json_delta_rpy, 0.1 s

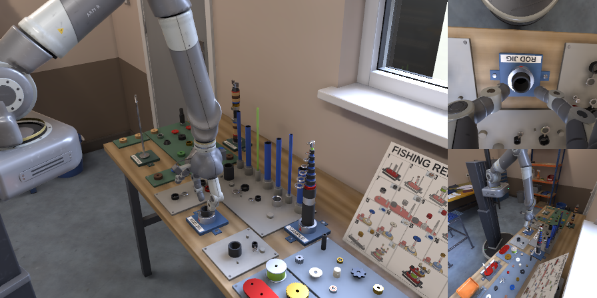R 463 -158 75, -1 6 -100, 34 94 5, 37, tips 0 -32 176, 30 122 159, 0 29 178, -30 122 159. Base. Camera -266 -850 763, 68 57 -46, 63 -78 -4

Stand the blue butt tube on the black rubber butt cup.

{"arm": {"position": {"x": 3.6, "y": -3.2, "z": 23.9}, "rotation": {"roll": 0.1, "pitch": -0.2, "yaw": -3.2}, "grip": 0.24, "thumb": {"thumb_x": 0.0, "thumb_y": -0.9, "thumb_z": 1.0}, "index": {"index_x": 0.0, "index_y": 1.6, "index_z": -0.9}, "middle": {"middle_x": 0.0, "middle_y": 2.5, "middle_z": 0.8}, "ring": {"ring_x": 0.0, "ring_y": 1.6, "ring_z": -0.9}}}
